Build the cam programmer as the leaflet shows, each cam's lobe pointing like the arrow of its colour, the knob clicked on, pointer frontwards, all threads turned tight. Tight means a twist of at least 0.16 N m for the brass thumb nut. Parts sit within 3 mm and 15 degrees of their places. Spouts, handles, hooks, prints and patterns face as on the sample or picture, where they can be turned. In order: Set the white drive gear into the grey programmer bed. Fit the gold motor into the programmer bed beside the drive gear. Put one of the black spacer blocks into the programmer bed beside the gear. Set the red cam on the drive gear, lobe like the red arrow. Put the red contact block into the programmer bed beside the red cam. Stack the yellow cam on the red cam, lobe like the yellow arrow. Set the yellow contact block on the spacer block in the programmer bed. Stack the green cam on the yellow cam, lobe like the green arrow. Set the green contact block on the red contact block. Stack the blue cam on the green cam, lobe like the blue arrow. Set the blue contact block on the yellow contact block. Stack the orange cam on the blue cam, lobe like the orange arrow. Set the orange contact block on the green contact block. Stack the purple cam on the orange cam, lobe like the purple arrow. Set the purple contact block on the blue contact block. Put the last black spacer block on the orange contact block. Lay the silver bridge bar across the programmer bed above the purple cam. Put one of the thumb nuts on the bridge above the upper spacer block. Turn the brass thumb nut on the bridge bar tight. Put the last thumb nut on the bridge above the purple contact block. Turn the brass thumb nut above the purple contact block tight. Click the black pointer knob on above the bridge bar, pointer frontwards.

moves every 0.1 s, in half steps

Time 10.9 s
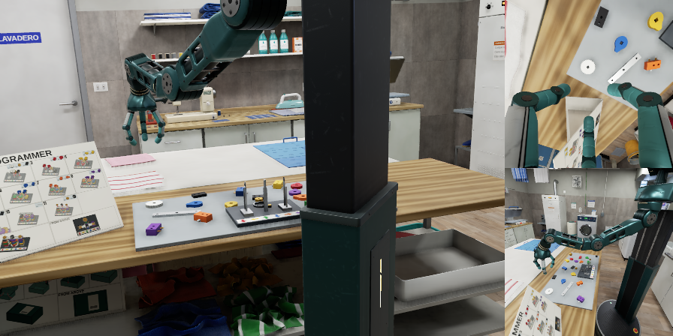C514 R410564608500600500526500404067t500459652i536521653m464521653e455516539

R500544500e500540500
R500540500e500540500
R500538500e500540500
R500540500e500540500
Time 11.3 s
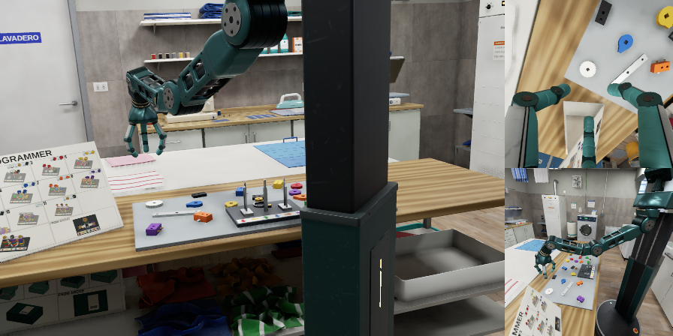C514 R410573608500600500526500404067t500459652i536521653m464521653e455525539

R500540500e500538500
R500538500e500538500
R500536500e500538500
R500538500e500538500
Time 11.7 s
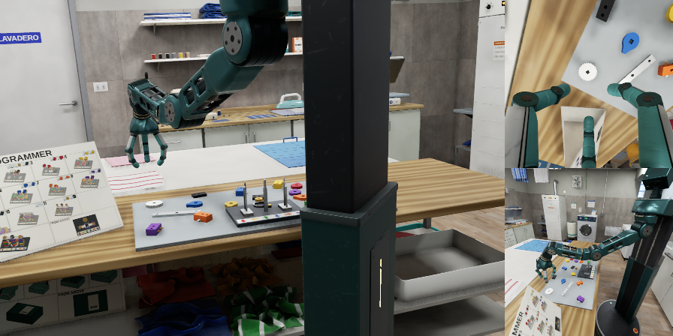C514 R410582608500600500526500404067t500459652i536521653m464521653e455534539

R500536500e500538500
R500538500e500540500
R500540500e500540500
R500538500e500538500
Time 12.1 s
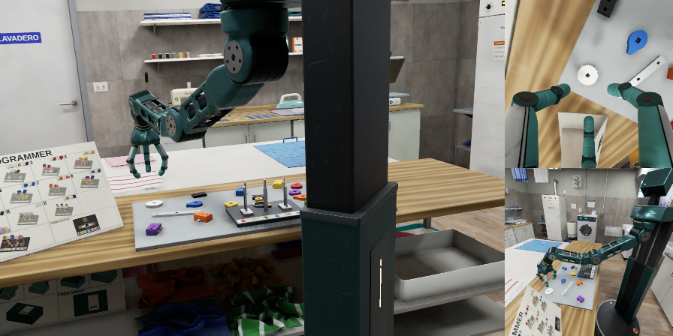C514 R410590608500600500526500404067t500459652i536521653m464521653e455542539

R500536500e500538500
R500538500e500540500
R500540500e500540500
R500540500e500540500
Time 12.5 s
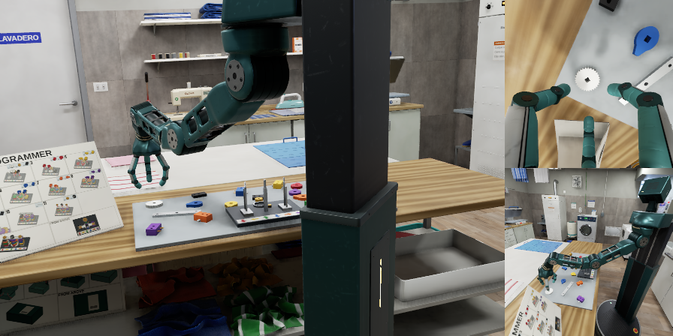C514 R410599608500600500526500404067t500459652i536521653m464521653e455551539

R500540500e500540500
R499534498e500540500
R499524498e498536501
R500514500e498522501
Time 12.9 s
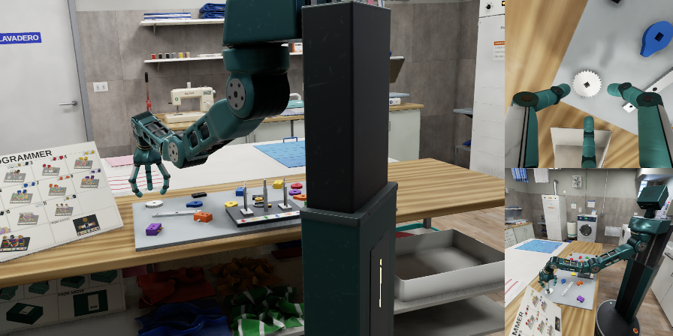C514 R410606608500600500526500404067t500459652i536521653m464521653e454560539

hold
hold
hold
hold
hold
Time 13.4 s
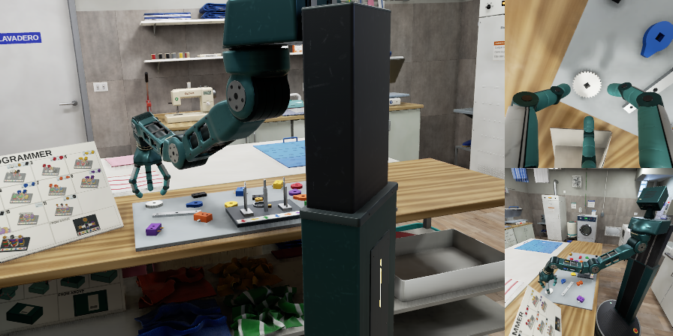C514 R410606608500600500526500404067t500459652i536521653m464521653e454560539

R505508509500502500500
R510516517
R508526514500502500500
R503536505
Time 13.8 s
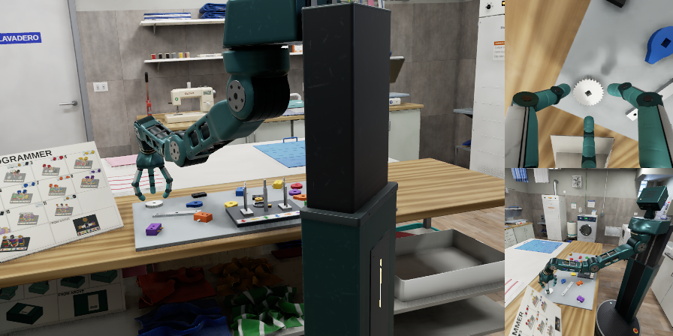C514 R411610610500600500525500403067t500459652i536521653m464521653e455559541

R501536502
R500528500
R500518500
R500512500
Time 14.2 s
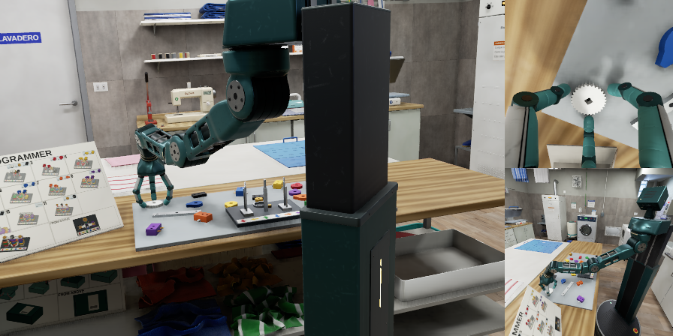C514 R411616611500600500525500403067t500459652i536521653m464521653e455560540

R500508500
hold
hold
R500506500
R500508500
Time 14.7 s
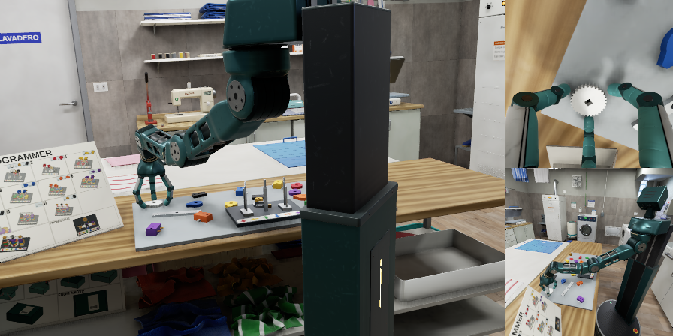C514 R411616611500600500525500403067t500459652i536521652m464521652e455560540

hold
hold
R500506500t500505500i496498500m504498500
R500502500
Rt500505500
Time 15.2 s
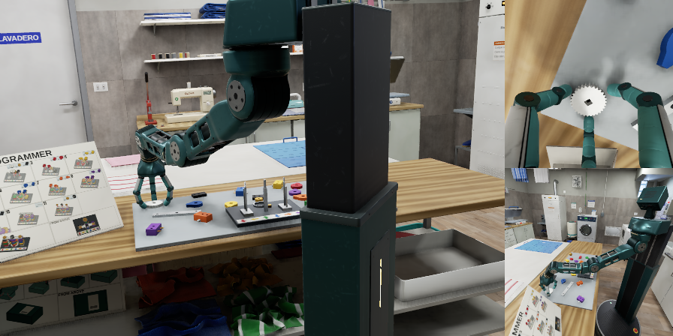C514 R411616610500600500525500403062t500462652i535520652m465520652e455559540

R500504500t500505500i496498500m504498500
Ri496498500m504498500
Rm504497500
Rt500499500i496498500m501500500
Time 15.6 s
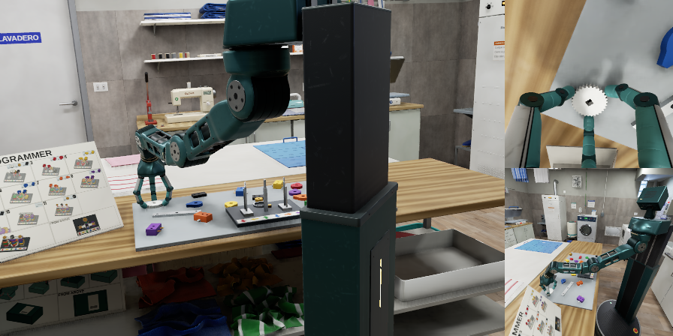C514 R411616610500600500525500403056t500466653i531518652m467519653e455560540

Rt500511496i487492495m515491495
Rt500522492i475485489m527484488
R501498502t500527489i471483485m533481484
R501486502t500524490i474485487m530482485e500482500
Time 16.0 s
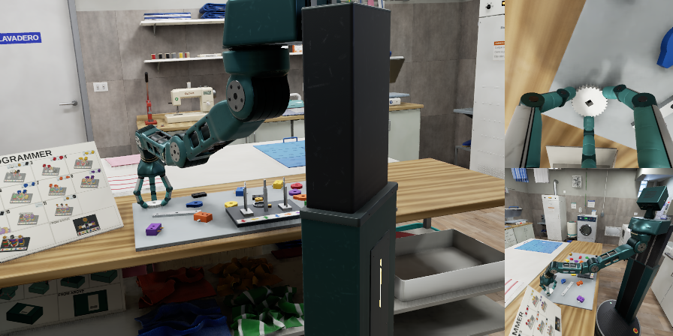C514 R411616610500600500525500403051t500468652i528516651m468518652e455560540

R500470500t500521492i476486489m528483488e500466500
R500456500t500519492i478487490m526485489e500456500
R501450497t500518493i479488491m524485490e500456500
R500442500i480488492m523486491e500454500
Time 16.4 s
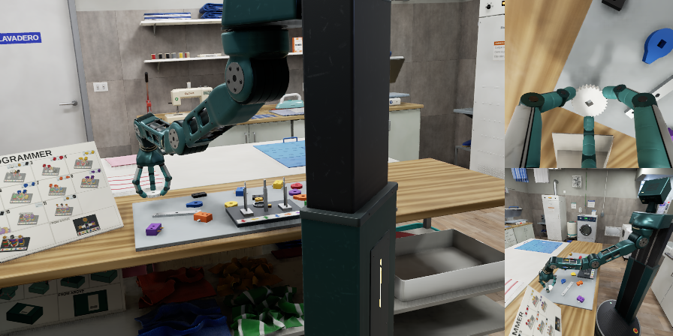C514 R411606610500600500525500403051t500468652i529516651m468518652e455551540

R500450500t500517494i480489492m523486491e500456500
R500454500m523486491e498456501
R500458500m522486491e500456500
R500458500i481489492m522486491e500456500
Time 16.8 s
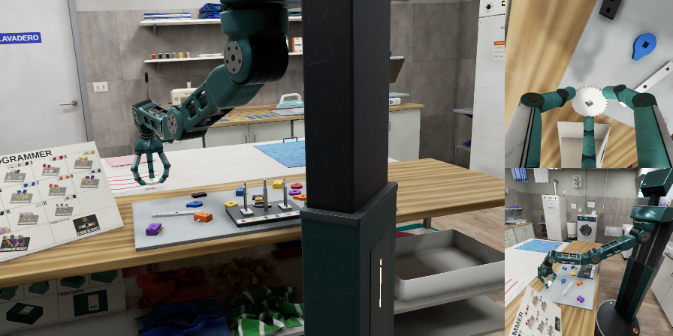C514 R411595611500600500525500403051t500468652i529517651m468518652e455541540

R500456500m522486491e500456500
R500456500m522486491e500458500
R500460500m522485491e500460500
R500464500m522485491e500460500
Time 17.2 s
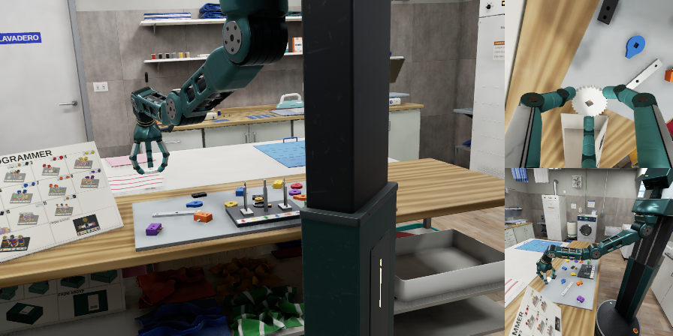C514 R411586611500600500525500403051t500468652i529517651m468518652e455532540

R500460500m522485491e500460500
R500460500m521485491e500460500
R499460498m521485491e500460500
R499466498i482490493m521485491e500460500
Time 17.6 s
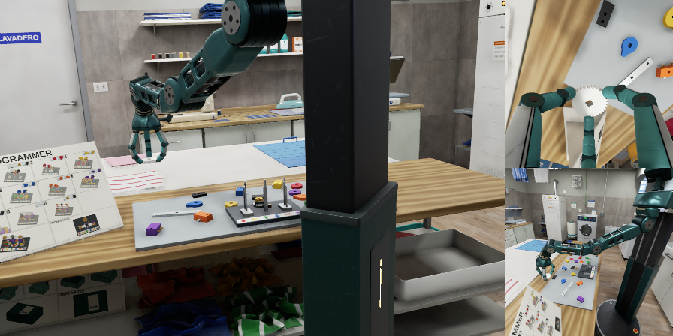C514 R411577611500600500525500403051t500468652i529517651m468518652e455523540

R500474500m521485491e500462500
Rm521485491e500478500
R500496500m521485491
Rm521485491
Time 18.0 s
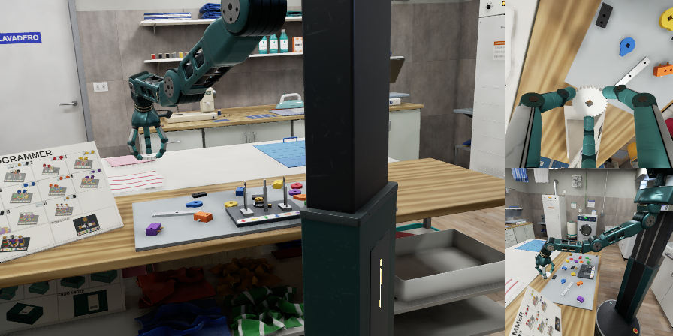C514 R411575610500600500525500403051t500468652i529517652m468518652e455518540

R500498500m521485491
Rm521485491
Rm521484491
R510498497500502500500m521484491
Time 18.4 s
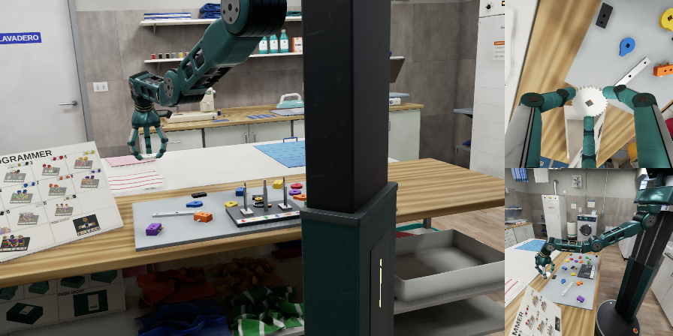C514 R412575610500600500525500403051t500468652i529517652m468518652e455518540

R525500491500506500500m521484491
R547502481500512500500m521484491
R567504472500516500500m521484491
R586506465500522500500m520484491
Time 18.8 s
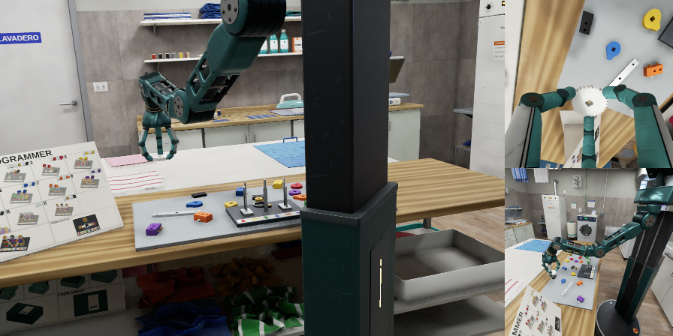C514 R423576606500600500515500401051t500468652i529517652m468518652e461530536

R597506461499526498500m520484491
R601506459499528498500m520484491
R603506458500528500500m520484491
R604506460499530498500m520484491
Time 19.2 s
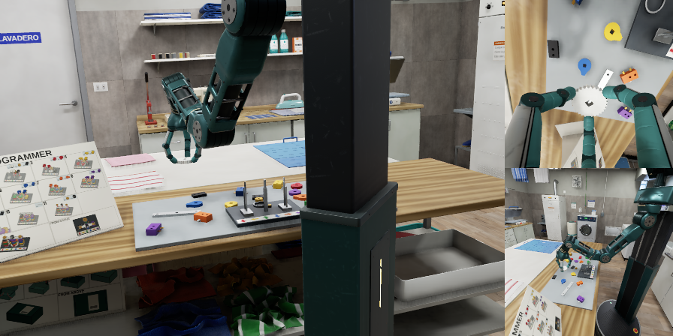C514 R446577597499600501494501400051t500468652i529517652m468518652e473545527

R604506460497532499500i481490493m520484491
R604506460497532499500i481490493m520483491
R603508458499534498500i482490493m520483491
R602506461499536498500m520483491
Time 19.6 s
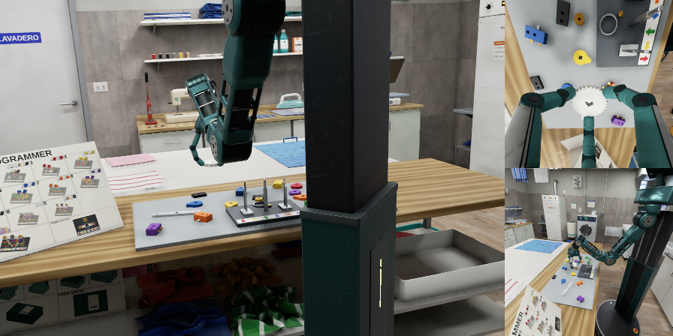C514 R468579588500600500469500405051t500468652i529517652m468518652e484554519

R602506461499536498500i482490493m520483491
R601508459499538498500i482490493m520483491
R603508458499540498500i482490493m520483491
R594508463499538498500t499516494i482491493m520483491
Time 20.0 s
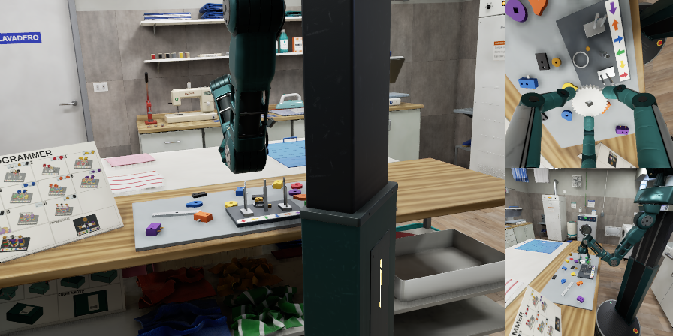C514 R491581579500600500443500418051t500468652i529517652m468518652e493559511

R583508467499534498500m520483491
R568508473499528498500i482491493m520483491
R547510482499520498500t499517494m520483491
R528512489500512500500i482490493m521483491
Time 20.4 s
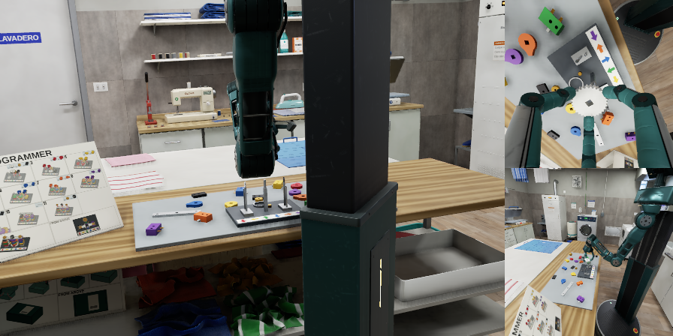C514 R504583574500600500428500430051t500468652i529517652m468518652e498561507

R515510494500506500500i482491493m521483491
R506510499i482491493m520483491
R503510501499502498500t499517494i482491493m520483491
R500506500t499517494i482491493m520483491
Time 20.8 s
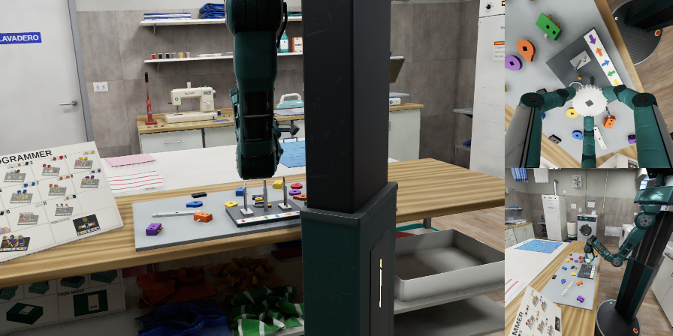C514 R506585574500600500427500432051t500468652i529517652m468518652e498561505

Rt499517494i483491493m520483491
Rt499517494m520483491
Rt499517494i483491494m520483491
Rt499517494i483491494m520482491
R500500496t499517494i483491494m520482491
R497500490503502501500t499517494i483491494m520482491
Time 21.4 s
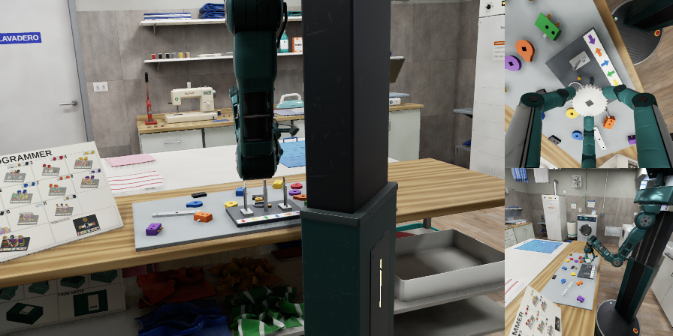C514 R505585573500600500427500432051t500468652i529517652m468518652e498561505

R496504489i483491493m520483491
R499508489t499516494i483491494m519483491
R499512494500502500500t499516494i483491494m519483491
R499516498t499517494i483491494m520482491
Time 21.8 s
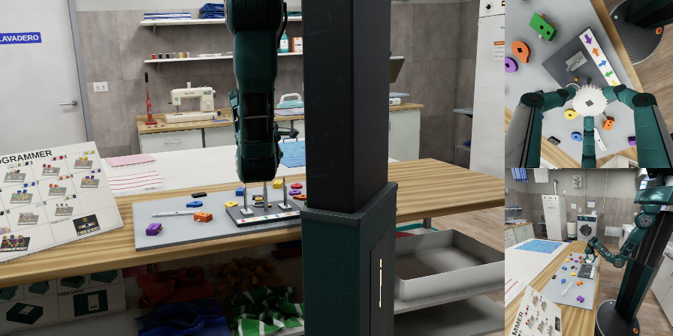C514 R505587571500600501425501433051t500468652i529517652m468518652e498562502

R500518500t499517494i483491494m521482491
R500520500t499517494i483491494m521482491
R499522498t499517494i483491494m519482491
R499524498t499516494i483492494m519483492
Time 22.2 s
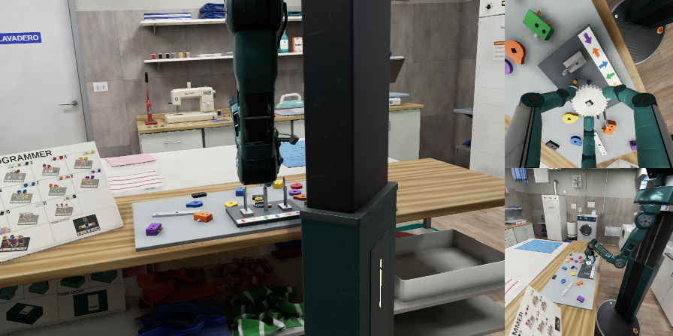C514 R505592571500600501425501433051t500468652i529517652m468518652e499563500

R500526500t499516494i483492494m519482491
R501528502t499517494i484492494m520482491
R500538500t499517494i483492494m520482491
R500554500t499517494i483492494m520482491
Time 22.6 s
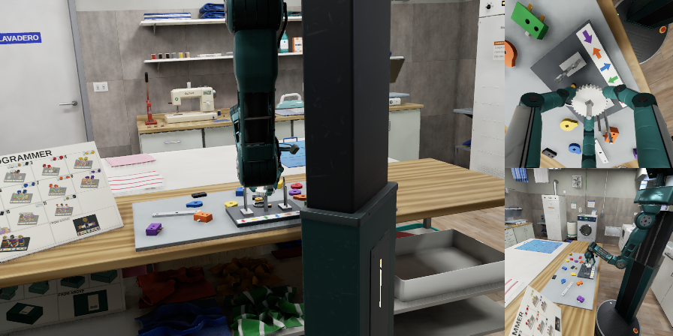C514 R505600571500600501425501433051t500468652i529517652m468518652e499564497

R500560500t499517494i483492494m519482491
R500558500t499517494i484492494m519482491
R500548500t499517494i484492494m519482491
R500534500t499517494i484492494m520482491
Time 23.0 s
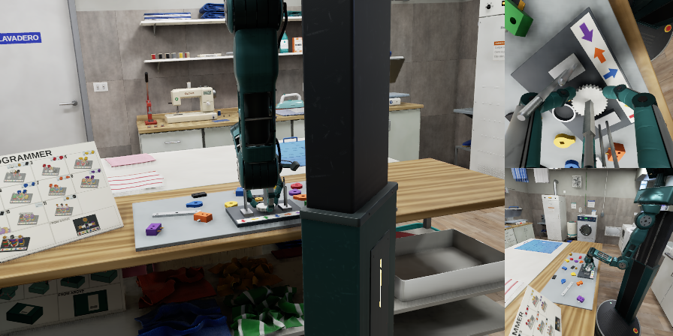C514 R505612571500600501425501433051t500468652i529517652m468518652e499564494

R500518500t499517494i484492494m520482491
Rt499517494i484492494m519482491
Rt499517494i484492494m519482491
Rt499517494i484492494m520482491
Rt499516494i485492494m520484491
Rt500508498i492496498m509491497
R500502500t500499500i500500501m500500501
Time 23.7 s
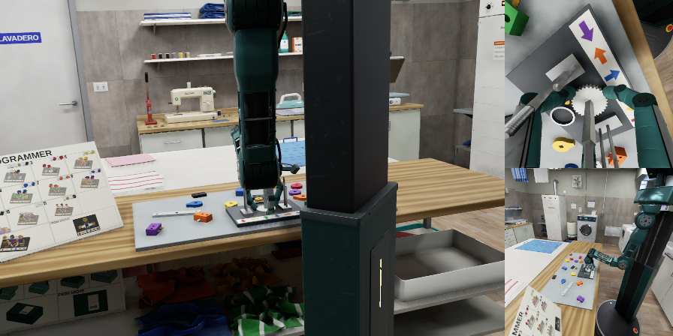C514 R505613571500600501425501433052t500468652i529517652m468518652e499564494

Ri501500500m499500500
R499500498t500499500i502501500m499501500
R499496498t500499500i502501500m499501500
R500488500t500497500i503502500m498501500
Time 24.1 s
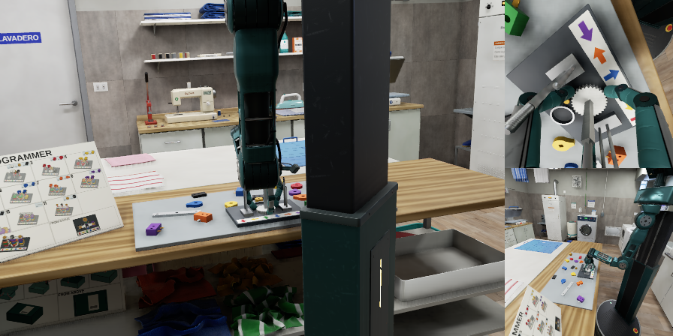C514 R505612571500600501425501433057t500465652i531518652m466520653e499564494

R500472500t500493500i504502500m496502500
R500454500t500494500i504502500m497502500
R500434500m499500500
R500414500t500500501i500500501
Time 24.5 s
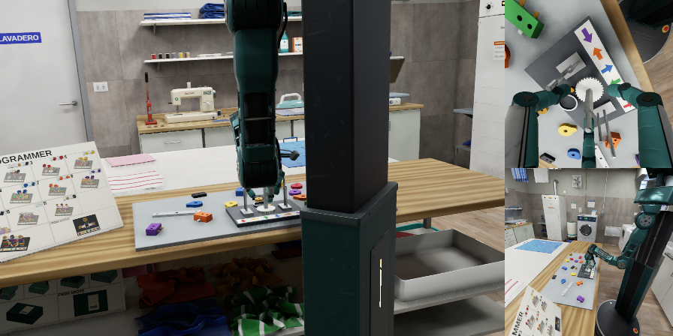C514 R505600571500600502425501433066t500459652i535520652m463521652e499564496

R500406500t500505500i496498500m506497500
R500410500i496498500
R500428500t500506500i496497500
R500448500t500505500i496498500m504497500
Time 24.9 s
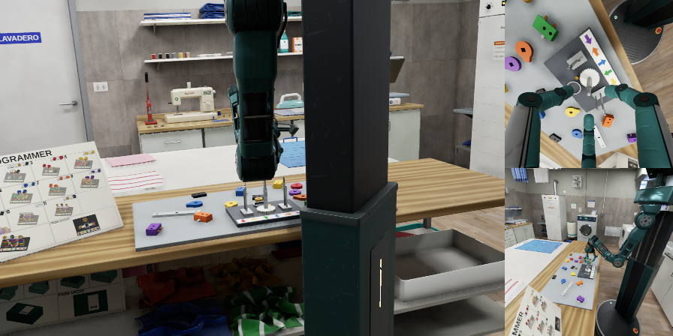C514 R505582571500600502425501433055t500465653i531518652m469518652e498562503

R500472500t500501500i498499500m502499500
R500490500t500508498i489494497m512493497
R500498500t500501500i498499500m502499500
Rt500506498i494496498m506496498
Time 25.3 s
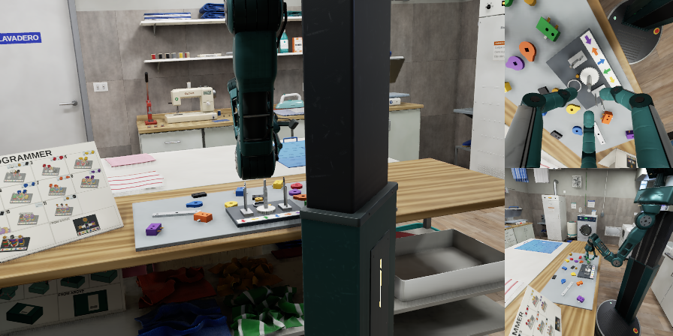C514 R505580571500600501425501433042t500470652i525514651m475514651e498561506

Rt500497501i503502501m496502501
Ri503502501 B498500497
B494500491
B489500480
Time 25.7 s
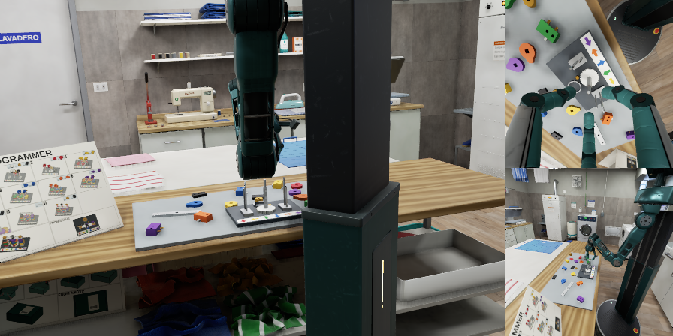C514 R507580571500600501425501434047t500468652i527516652m472516652e499561505

B483501467
B478501455
R506500499 B473502445
B468503435
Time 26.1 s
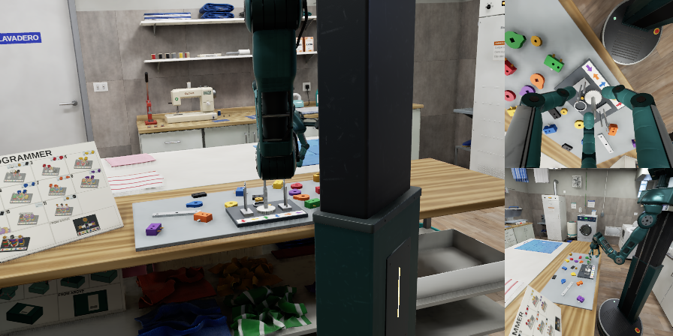C514 R527580565500600501418501443048t500468653i528516652m472516652e510561502

R503498498 B464503428
B461504424
B458505419
B455505417
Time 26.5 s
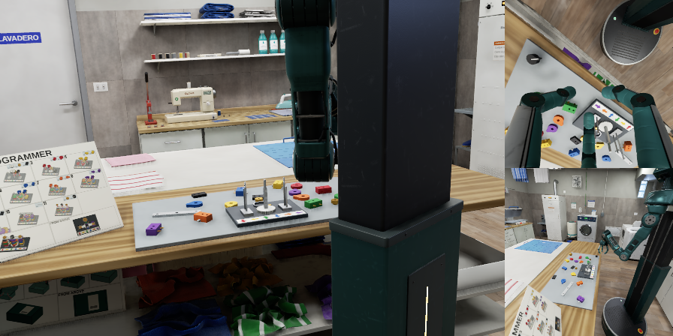C514 R562580551500600501408501462048t500468653i528516652m472516652e531561492

B453505417
B452506415
B451506415
R499500498 B452506420
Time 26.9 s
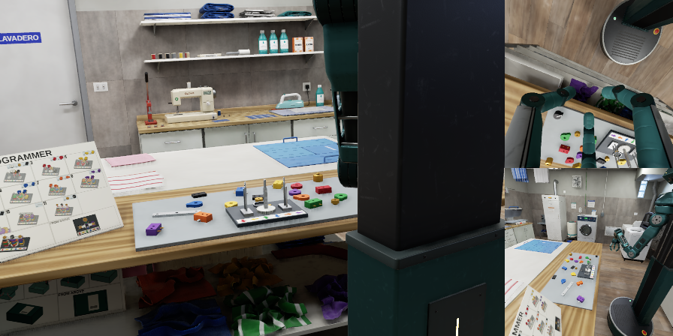C514 R598580523500600501401501486048t500468653i528516652m472516652e553561476

B453506423
B455505427
B457505432
B460505436
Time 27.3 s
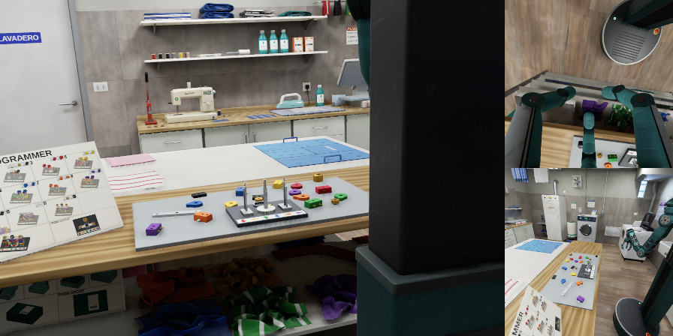C514 R624580491501600501401501510048t500468653i528516652m472516652e569561454

B463504442
B467504451
R497500504 B472503457
R497500504 B477503466
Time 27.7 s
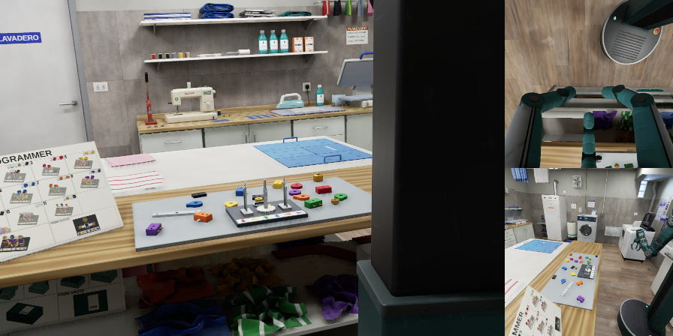C514 R638580465501600501403501526048t500468653i528516652m472516652e578561437

B482502475
R497500504 B487502483
B492502490
B499502497
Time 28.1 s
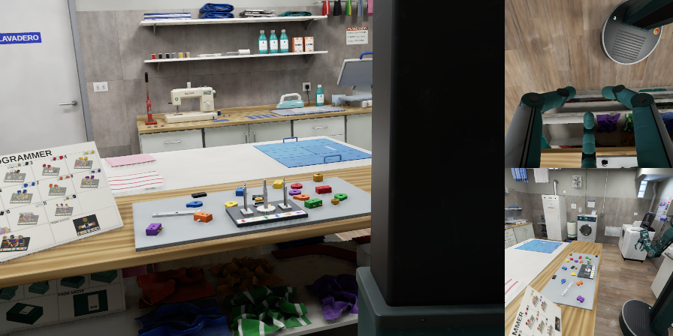C514 R640580456501600501405501531048t500468653i528516652m472516652e580561429

B507502497
B516502490
R499502507 B526501480
R501502506 B536500471
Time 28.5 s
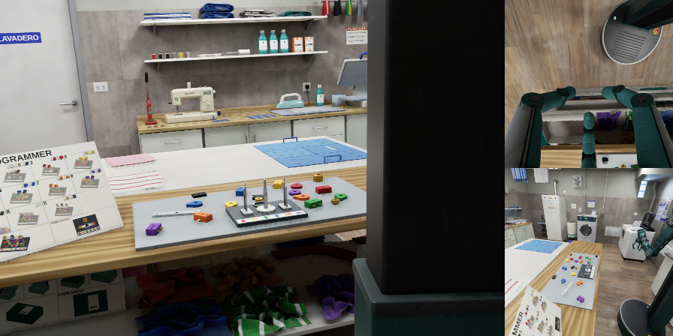C514 R640580464501600501405501531048t500468653i528516652m472516652e580561435

B544499466
B551499465
B557498463
B562497461
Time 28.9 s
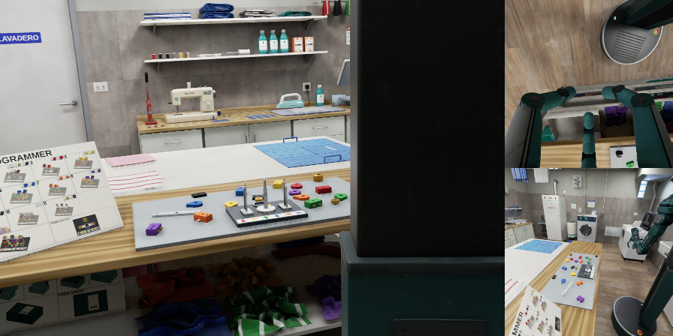C514 R647580481501600501407501538048t500468653i528516652m472516652e584561456

B565496461
B567496462
B567496464
B566496467
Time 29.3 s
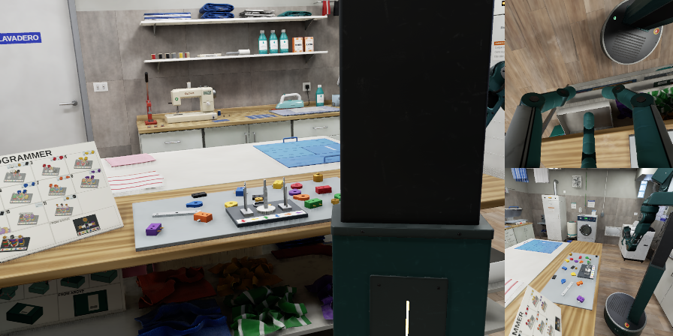C514 R657580501501600500412501547048t500468653i528516652m472516652e592561482

B563496469
B559496473
B554496477
B547497482
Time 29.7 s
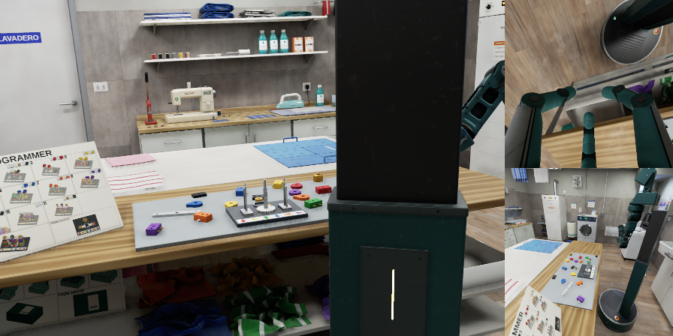C514 R667580518501600500416501555048t500468653i528516652m472516652e601561505

R499500498 B538497488
B529497491
R497498495 B520498495
B510498501
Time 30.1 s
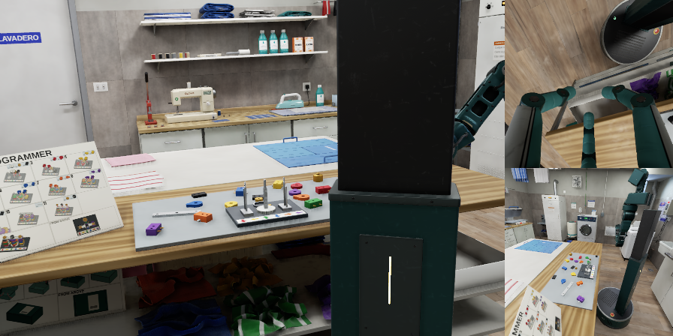C514 R672580526501600500418501557048t500468653i528516652m472516652e606561517

hold
hold
hold
hold
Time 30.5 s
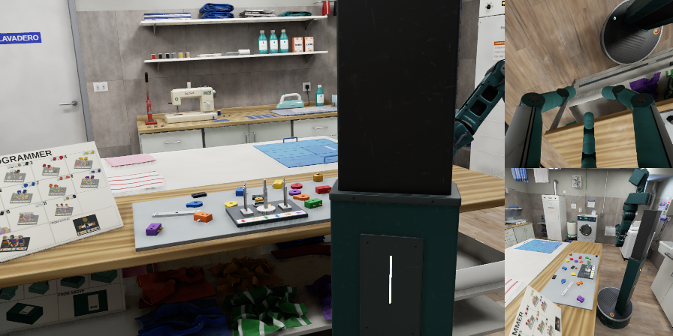C514 R672580526501600500418501557048t500468653i528516652m472516652e606561517

hold
hold
hold
hold
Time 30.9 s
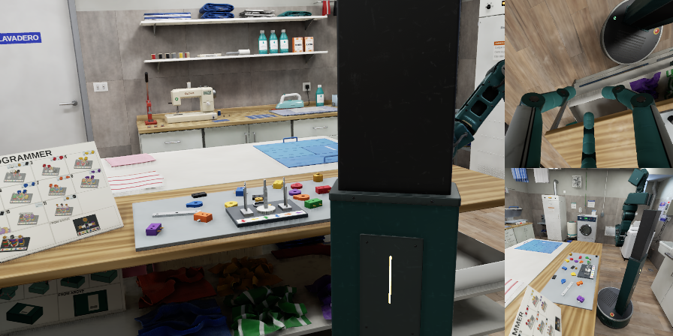C514 R672580526501600500418501557048t500468653i528516652m472516652e606561517

R488496511500494500500 B500500500
R475494528500488500500
R459490549500478500500
R445486565500470500500
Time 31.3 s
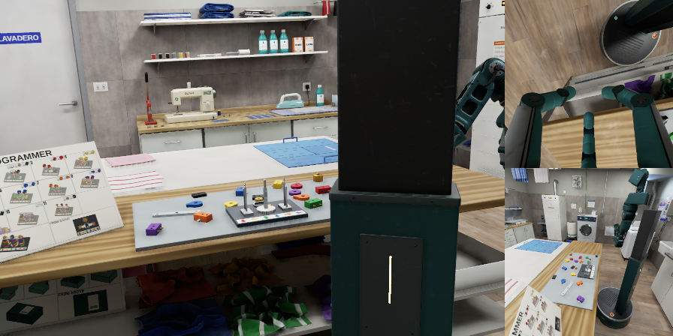C514 R665578534501600500411501546048t500468653i528516652m472516652e603562518

R433484577500462500500
R427482582501458502500
R425482583501456502500
R426482585501454502500
